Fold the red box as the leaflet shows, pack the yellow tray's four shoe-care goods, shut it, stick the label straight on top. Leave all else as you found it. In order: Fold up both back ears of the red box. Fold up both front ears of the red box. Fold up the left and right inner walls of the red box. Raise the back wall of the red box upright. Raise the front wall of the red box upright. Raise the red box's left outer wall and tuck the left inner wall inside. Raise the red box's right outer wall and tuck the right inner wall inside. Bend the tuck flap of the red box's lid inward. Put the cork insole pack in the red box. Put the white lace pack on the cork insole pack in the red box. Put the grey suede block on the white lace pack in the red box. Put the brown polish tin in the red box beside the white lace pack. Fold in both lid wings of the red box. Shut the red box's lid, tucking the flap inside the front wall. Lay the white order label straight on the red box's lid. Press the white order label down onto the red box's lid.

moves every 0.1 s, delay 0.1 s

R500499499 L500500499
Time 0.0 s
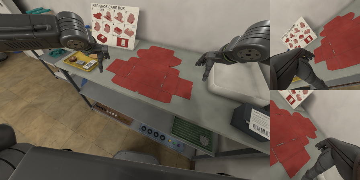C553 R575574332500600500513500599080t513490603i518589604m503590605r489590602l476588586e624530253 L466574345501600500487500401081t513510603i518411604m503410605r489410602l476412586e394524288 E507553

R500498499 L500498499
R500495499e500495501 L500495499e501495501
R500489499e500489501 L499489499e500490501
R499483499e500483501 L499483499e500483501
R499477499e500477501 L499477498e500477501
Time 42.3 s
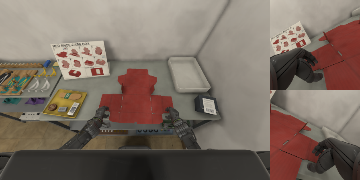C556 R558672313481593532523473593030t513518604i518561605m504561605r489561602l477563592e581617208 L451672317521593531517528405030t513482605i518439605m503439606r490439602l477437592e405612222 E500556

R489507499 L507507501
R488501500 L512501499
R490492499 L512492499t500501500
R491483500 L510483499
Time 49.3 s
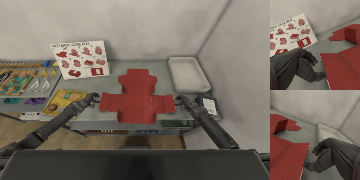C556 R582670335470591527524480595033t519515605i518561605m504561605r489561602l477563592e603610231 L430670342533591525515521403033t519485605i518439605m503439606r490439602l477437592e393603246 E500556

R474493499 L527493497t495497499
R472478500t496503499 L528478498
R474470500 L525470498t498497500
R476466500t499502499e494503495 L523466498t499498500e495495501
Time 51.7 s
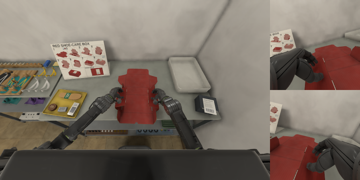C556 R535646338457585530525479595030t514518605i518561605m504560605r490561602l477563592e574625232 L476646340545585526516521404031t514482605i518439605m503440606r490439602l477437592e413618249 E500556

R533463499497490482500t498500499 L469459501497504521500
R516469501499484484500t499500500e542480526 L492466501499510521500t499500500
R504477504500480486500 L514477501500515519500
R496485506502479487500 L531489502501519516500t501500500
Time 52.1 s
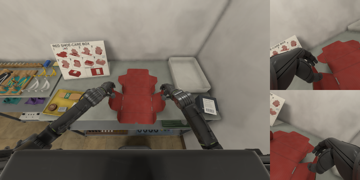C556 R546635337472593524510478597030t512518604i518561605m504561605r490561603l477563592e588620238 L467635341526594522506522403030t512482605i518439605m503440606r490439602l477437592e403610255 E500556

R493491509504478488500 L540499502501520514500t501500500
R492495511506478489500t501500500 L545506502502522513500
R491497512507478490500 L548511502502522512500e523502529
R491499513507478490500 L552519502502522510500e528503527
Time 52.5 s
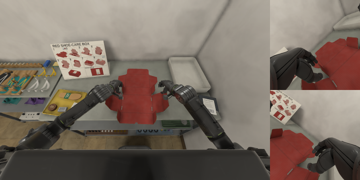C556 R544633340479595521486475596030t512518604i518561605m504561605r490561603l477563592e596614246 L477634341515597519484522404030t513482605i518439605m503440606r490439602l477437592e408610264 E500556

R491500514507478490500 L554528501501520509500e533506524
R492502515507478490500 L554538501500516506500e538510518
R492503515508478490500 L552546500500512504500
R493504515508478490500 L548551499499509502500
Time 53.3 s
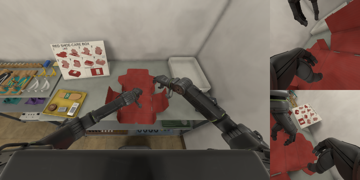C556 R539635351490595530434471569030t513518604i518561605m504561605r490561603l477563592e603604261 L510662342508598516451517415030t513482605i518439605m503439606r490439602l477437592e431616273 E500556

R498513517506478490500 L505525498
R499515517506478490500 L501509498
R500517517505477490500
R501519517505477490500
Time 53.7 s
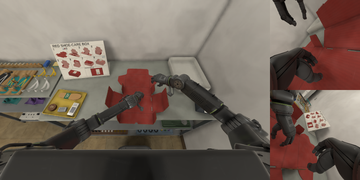C556 R539640357493594534416476548030t513518604i518561605m504561605r490561603l477563592e603599269 L512671342508599515450517415030t513482605i518439605m503440606r490439602l477437592e437618272 E500556

R503522518504477490500
R504525518504477490500
R503531518504478490500
R502542514504482491500
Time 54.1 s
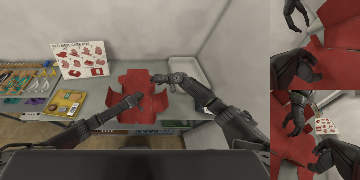C556 R540648363494593536404484524030t513518604i518561605m504561605r490561603l477563592e598597277 L512671342508599515450517415030t513482605i518439605m503440606r490439602l477437592e437618272 E500556

R501550510503486493500
R500540504502492496500
R500523501
hold
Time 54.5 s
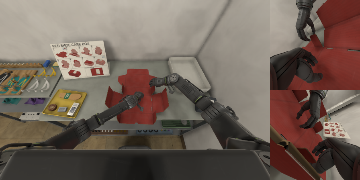C556 R541661367494593537401490509030t513518604i518561605m504561605r490561603l477563592e588601283 L512671342508599515450517415030t513482605i518439605m503440606r490439602l477437592e437618272 E500556

hold
hold
hold
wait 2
L499499499
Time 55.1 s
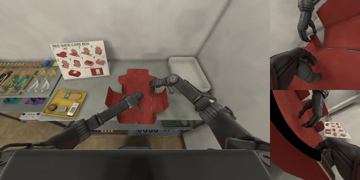C556 R541663367495592538401491509030t513518604i518561605m504561605r490561603l477563592e586601283 L512671342508599515450517415030t513482605i518439605m503440606r490439602l477437592e437618272 E500556

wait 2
R500501498500500499500t500504500i500496500m499496500r500494500l500496500 L499505499
R500503498500500498500 L500510499
R499504498500501497500i500496500m500496500r500494499l500496500 L500515498
R499504498t500503500i500496500m500496500r500494499l500495500 L501515498
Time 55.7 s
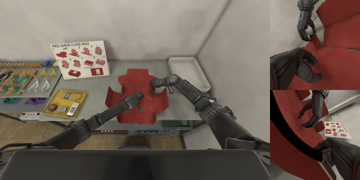C556 R541664367496592538401492509025t513521604i518558605m503558605r490557603l477560592e586601283 L512673342508599515450517415030t513482605i518439605m503440606r490439602l477437592e437618271 E500556

R499503498500501498500t500503500i500496500m500496500r500494500l500495500 L501511498
Ri500496500m500496500l500494500 L500510498
Rt499503500i500495500m500496500r500495500l500494500
Rt499503500i500495500m500496500r500494500l500494500 Lt503503501
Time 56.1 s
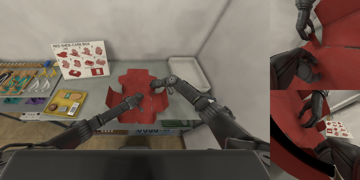C556 R541665367498592538401494510017t513524604i518554605m503553605r490551602l476554592e586602285 L513675342508599515450517415028t511480603i518439605m503440606r490439602l477437592e439618273 E500556

R500500501t500503500i500495500m500496500l500494500
Rt500504500i500495500m500495500r500495500l501493499 Lt504503502
Rt500504500i500495500m500495500r500496500 Lt504503502
Rt500504500i500495500m500495500 Lt505504502
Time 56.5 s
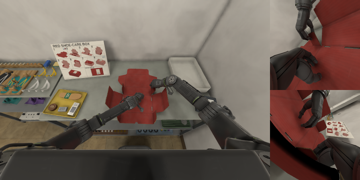C556 R541665367498593538401494510008t513527604i518548605m503548605r490545602l476547592e586602285 L513675342508599514450516415028t510480603i518439605m503440606r490439602l477437592e439618273 E500556

Rt500504500i500495500m500495500l500499500
R500499500 Lt505505502
R497497498500500499500t501510497i499494498m500498499r500497500l500497500 Lt505505502
R495496496500501498500t502521491i499489495m501496497 Lt506506502
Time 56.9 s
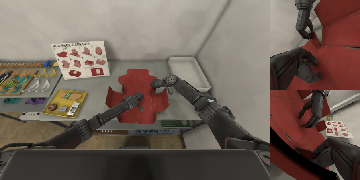C556 R541665367498593538401494510002t513530605i518544606m503544605r490542603l477544591e586602285 L513675342508599514450516415028t511480604i518439605m503440606r490439602l477437592e439618273 E500556

R492494494t504528485i498485492m501494495
R492493491499501498500t504527486r501494497
R493491485t504528486i497485492m500493496r502493496l500499500 Lt506506501
R495489479i497486493m500493497r502492496
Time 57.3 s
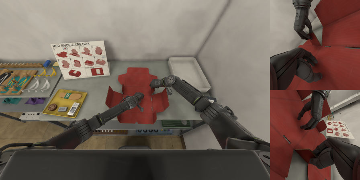C556 R539664366500592538401496510000t513532604i519542605m504543604r489542604l477541591e588601284 L513674342508599514450516415029t512481604i518439605m503440606r490439602l477437592e439618273 E500556

R496490473 Lt506507501
R497492470m500494498r501494497
R497495469
R496498469 Lt500502501
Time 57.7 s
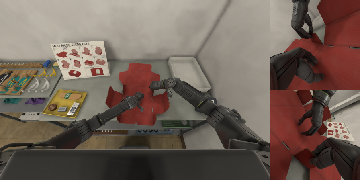C556 R538661360502593538401498510000t512531604i519541605m504542604r490542603l477540591e593601279 L513674342508599514450516415032t516484605i518439605m503440606r490439602l477437592e439618272 E500556

R496503469 Lt499502501
R496508469499500500500t507529485i497487494 Lt498501501
R497513470 Lt497501501
R497518472 Lt496501501
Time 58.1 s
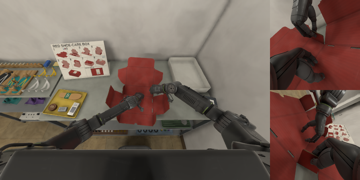C556 R537661350502592538401497511000t509532604i519542605m503542605r490541602l477540591e599601273 L513674342508599514450516415032t517484605i518439605m503440606r490439602l477437592e439618273 E500556

R498521479t510528486i497486493l501499500 Lt495501501
R499522487 Lt495501501
R500522494 Lt495501501
R500521498i499484492l502498499 Lt494501500
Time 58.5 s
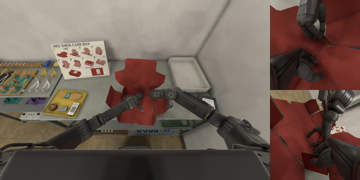C556 R536665343502592539401497510000t511533604i517543605m503542605r490541602l476541592e600603270 L513674343509599514450516415031t516483605i518439605m503440606r490439602l477437592e439618274 E500556

R501517500 L498510503501500500500
Rt505525487i499482491m501493496l501498499 L498510503t493502500
Rt504524488i499481491l499499500
Lt493502500
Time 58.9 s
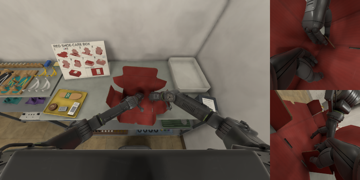C556 R535668341501592538401497510000t515535603i517545606m502542605r490540602l478540591e599604270 L513675343509599514450517415030t515482605i518439605m503440606r490439602l477437592e439618274 E500556

Lt492503500
Rt502523488i497480490 L497510503
hold
Lt491503500
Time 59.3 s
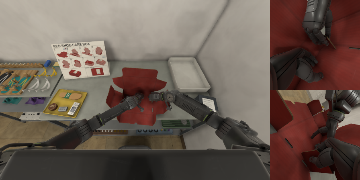C556 R535669341501593538401497510000t516535603i518545606m502542605r490540602l477539592e599604270 L513675343509599514450517415030t515482605i518439605m503440606r490439602l477437592e439618274 E500556

R503507505t501523488l501499499 Lt491503499
R503509505
R503510505 Lt490503499
Rt500523488m502493496r501496498 Lt490504500
Rt501524488i498482492r500497499l500500501
hold
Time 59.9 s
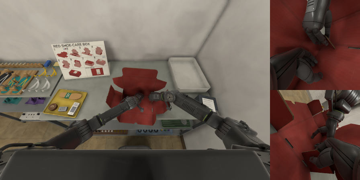C556 R535669342501592538401497510000t515535603i518544606m502542604r490540602l477539591e599604270 L513675343509599514450517415029t514481603i518439605m503440606r490439602l477437592e439619274 E500556

Lt490505501
Lt489505501
L497506502
Rt502524487r501495498l501499499 L499493492503501499500t489506500e489502493
L501481479505502498500
L505477460507503496500t494506500
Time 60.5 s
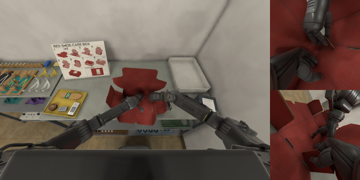C556 R535669342501593538401497510000t515535603i517545606m503543604r489540602l477540592e599604270 L513674342509599515450517415029t509481604i518439605m503440606r490439602l477437592e438619273 E500556

L508480445509504495500t505499500
L510487436510505494500t509497500
L511491433510505493500t509496500
L510495432510505493500
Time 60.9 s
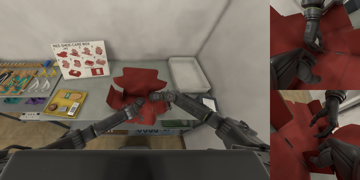C556 R535669341501593538401497510000t515536603i517546606m503543604r489540602l477539591e599604269 L515668326514596523448527419033t508484604i518439605m503440606r490439602l477437592e432622260 E500556

L508499432510504493500e491506435
L504507433510503493500e495502429
L501516439510502493500e501499429
L500525458
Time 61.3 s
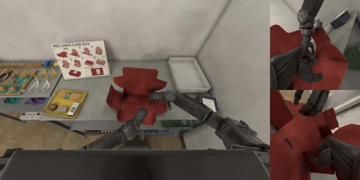C556 R535669341501593538401497510000t515536603i517546606m503543604r489540602l477539591e599604269 L518667305523592533447540425031t512482604i518439605m503440606r490439602l477437592e429625240 E500556

L500530479
L501527499
L502520510
L502512516
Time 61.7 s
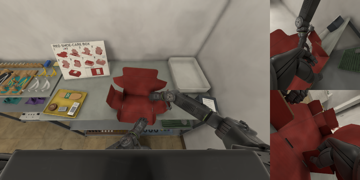C556 R535669342501593538401497510000t515536603i517546606m503543604r489540602l477539591e599604269 L518675295527588538448547429030t513482604i518439605m503440606r490439602l477437592e432625226 E500556

L502503518
L501491515
L501480512499500501500
L501473511497499502500
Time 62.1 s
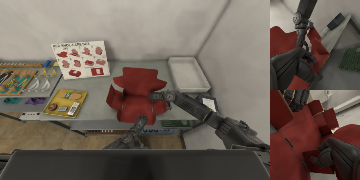C556 R535669342501593538401497510000t515536603i517546606m503543604r489540602l477539591e599604269 L518677300527588538448547429031t513483604i518439605m503440606r490439602l477437592e434626229 E500556

L502471513494498503500
L502472517492495505500t499495500
L503474521490493506500t499492499e504500531
L504477524489489507500t499489499e514502529
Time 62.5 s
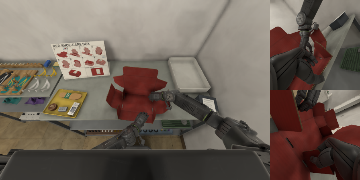C556 R535669342501592538401497510000t515536603i517546606m503543604r489540602l477539591e599604269 L518668303524591534449542425037t513489605i518439605m503440606r490439602l477437592e431625237 E500556

L504480528487486507500t499487499
L503485530486484508500t499486499
R502509499501500499500 L503489530486484507500t499486498
R502509498507500499500 L502493527488488506500t499488498
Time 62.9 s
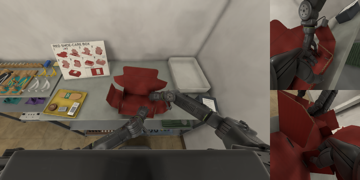C556 R535669342501592538401497510000t515536603i517546606m503543604r489540602l477539591e599604269 L519662311512596524457527414034t513486605i518439605m503440606r490439602l477437592e436626245 E500556

R501509498511501498500 L502496522491492504500t499489498
R501509498510501498500 L501497515
R501509498506500499500
R501508499 L500500504
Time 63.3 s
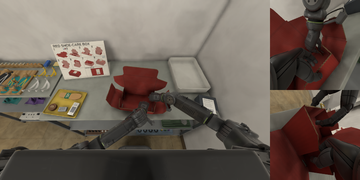C556 R535669342502588547401497511000t515536603i517546606m503543605r488540603l477539592e599605266 L519661317505599514466515407028t512480604i518439605m503440606r490439602l477437592e444626251 E500556

Lt500494499
Lt500495499
L500500502t500496499
L500500504
L501500507t500497499
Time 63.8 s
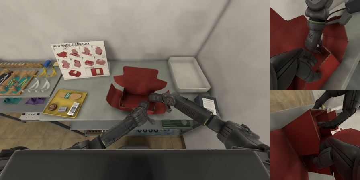C556 R535669342502587549401497510000t514536603i517546606m503543605r488540603l477539592e600605266 L519660318505599513466514407027t512479604i518439605m503440606r490439602l477437592e445626252 E500556

L501500507t500497499
hold
Lt500496499
hold
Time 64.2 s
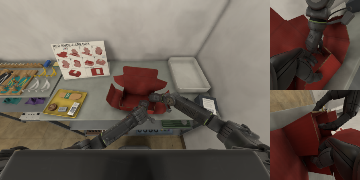C556 R535669342502587549401497510000t514536603i517546606m503543605r488540603l477539592e600605266 L519660319505599513466514407030t512482604i518439605m503440606r490439602l477437592e445626253 E500556

L500501502t500496500
hold
R501508499501501499500
R501509499506501498500
R501509498512501497500
R501509497517500497500
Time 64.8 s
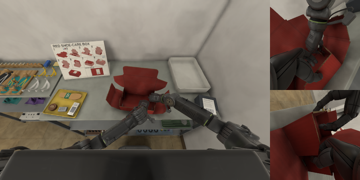C556 R535669342503586550401497510000t514536603i517546606m503543605r488540603l477540592e600606265 L519660319505599513466514407030t513482605i518439605m503440606r490439602l477437592e445626253 E500556

R501509497519500497500
R501509497519500497500
R501509498520500497500
R501506498522500496500
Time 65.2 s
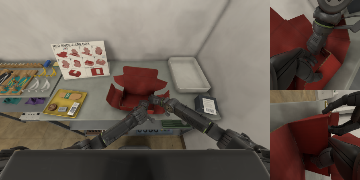C556 R535670341506573568400498510000t514536602i517546606m503543605r488541603l476540592e599609258 L519660319505599513466514407030t513481605i518439605m503440606r490439602l477437592e445626253 E500556

R501503499522500496500 Lt500497499
R501502499516501497500
hold
Lt500498500
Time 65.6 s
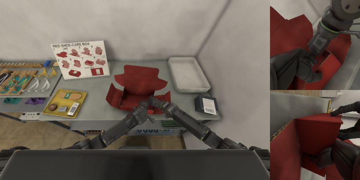C556 R535669341508560580400500510000t516535603i517545606m503543605r488541603l476541592e595614250 L519660319505599513466514407029t513481604i518439605m503440606r490439602l477437592e445626252 E500556

hold
hold
L496478501500502500500t500502500i500497500m500497500r500496500l500497500
L490458502501504500500t500507500i500493500m500492500r500492500l500493500
L476450504503511500500t499509500l500493500e468493516
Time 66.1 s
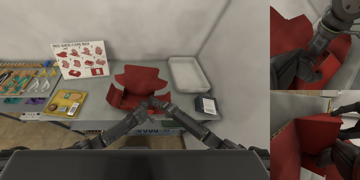C556 R536669341509560580401501510000t516536603i517545606m503543605r488541603l476541592e595614249 L519659319505599513466514407030t513481604i518439605m503439606r490439602l477437592e445626252 E500556

L461459506504517500500t499507500
L450473508505522500500t500503500
L445481510506524500500
L444486510506525500500
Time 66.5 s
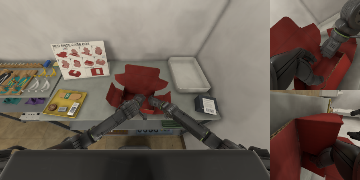C556 R535669341509560580401501510000t516536603i517545606m503543605r488540603l476540592e595614249 L509646322507598516452518414045t512490604i518432605m503432606r490431602l477430592e431623257 E500556

L444488510506525501500
L444489511506525501500
L442489513507525500500
L439491517507525500500
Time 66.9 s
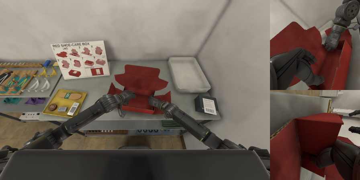C556 R536669341509560580401501510000t516536603i517545606m503543605r488540603l476540592e595614249 L492641325512597521430523433045t513490604i518432605m503432606r490431602l477430592e408611261 E500556

L436492522507524500500
L434494529508521501500
Ri499481491l500499500 L432496534508518501500
L432497538509516501500
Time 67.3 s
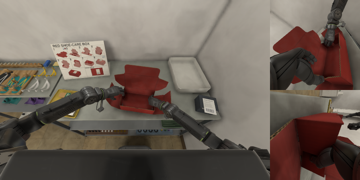C556 R536669341509560580401501510000t516535603i517545606m503543605r488540603l476540592e595614249 L473639331518595524414527457045t513490604i518432605m503432606r490431602l477430592e389590265 E500556

L435500538509516500500
L443512534510517498500
L453528529510517495500
L472547519509515492500
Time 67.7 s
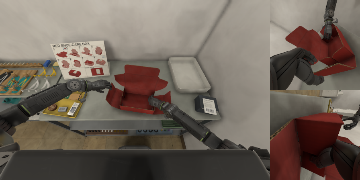C556 R536669341509560580401501510000t516536603i517545606m503543605r488541603l476540592e595614249 L453638343521593529408529474045t513490604i518432605m503432606r490431602l477430592e386584266 E500556

L491558510508512489500
L515557501507511486500
L531547497506511483500
L538525495505510482500
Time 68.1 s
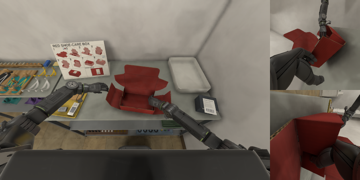C556 R536669341509560580401501510000t516535603i517545606m503543605r488541603l476540592e596614248 L445655349538586534409542494045t513490604i518432605m503432606r490431602l477430592e397598269 E500556

Rl502498499 L537505495504508481500
L534492496504506482500
L533488496503505483500
L534489496502504487500
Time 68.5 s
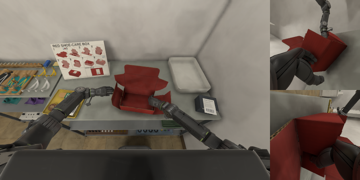C556 R536669341509560580401501510000t516535603i517545606m503543605r488541603l476540592e595614248 L456660348556576533419558504045t513490604i517433605m503432606r490431602l477430592e410606273 E500556

L536490495502503490500e513507502
L537493494i500498500
L537496492501501497500
L535498487
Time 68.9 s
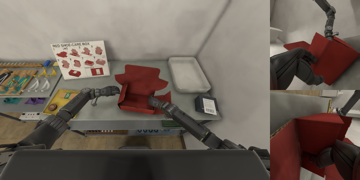C556 R536669341509560580401501510000t516536603i517545606m503543605r488540603l476540592e595614248 L468656347569565533429570510045t513490604i517433605m503432606r490431602l477430592e415609274 E500556

L530499483i501498500
L521500485
L512500490
hold
